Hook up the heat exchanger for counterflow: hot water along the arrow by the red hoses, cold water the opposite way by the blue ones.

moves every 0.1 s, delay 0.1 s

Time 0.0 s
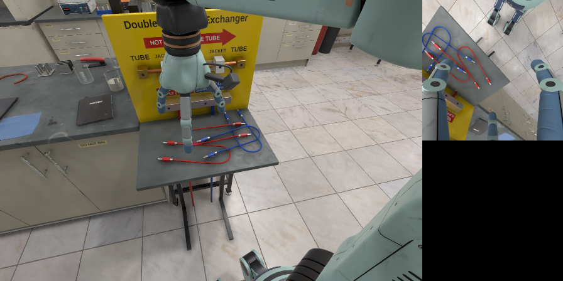C547 R489567330501600500415501448142t500418647i571541647m429541647e543507262 E469546

hold
B502499495
B507496481
B513492464
B518488449
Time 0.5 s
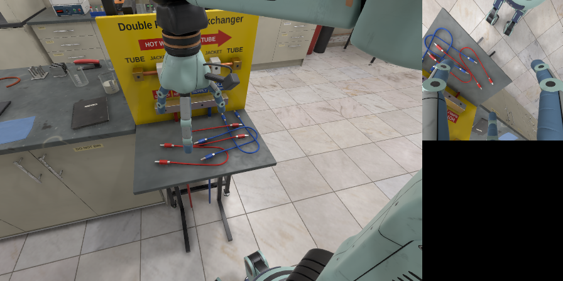C547 R489567330501600500415501448142t500418647i571541647m429541647e543507263 E469546

B521485439
B522484435
B522485438
B519488446
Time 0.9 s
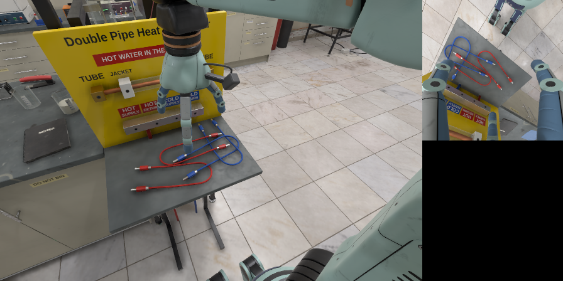C547 R489567330501600500415501448142t500418647i571541647m429541647e543507261 E469546

B514491460
B508495477
hold
hold
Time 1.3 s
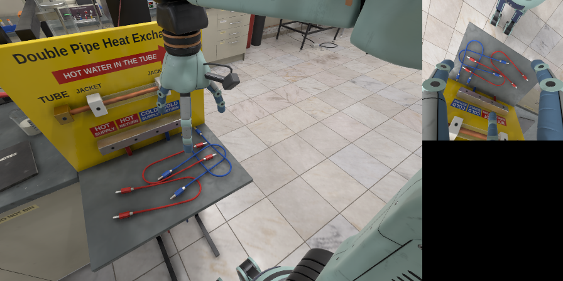C547 R489567330501600500415501448142t500418647i571541647m429541647e543507262 E469546

hold
hold
hold
hold
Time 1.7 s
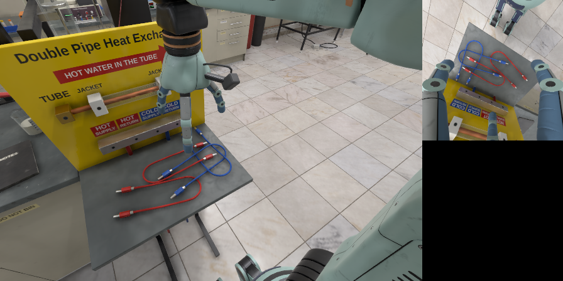C547 R489567330501600500415501448142t500418647i571541647m429541647e543507262 E469546

hold
R501507504501508501500t500511500i491495500m509495500
R503515510503517501500t500512500i490494500m510494500
R504523515504525501500t500511500i491495500m509495500
R505528517505530502500t500507499i491495499m509495499
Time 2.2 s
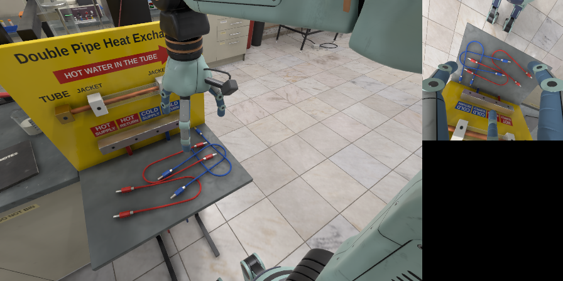C547 R489571333500600503407501463127t500429647i562536647m438536647e543507262 E469546

R505530519506532501500t500506500i491495500m509495500
R506531519507534500500t500505500i491495500m509495500
R505531519507534499500t500506500i490494500m510494500
R505531520506534499500t500507500i490494500m510494500
